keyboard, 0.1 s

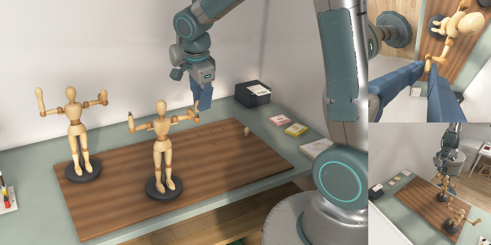R 46 526 983, 9 98 15, -39 -10 91, 13. Camera 844, 0 51 86, 100 0 0

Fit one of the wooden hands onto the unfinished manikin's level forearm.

> f2 x3
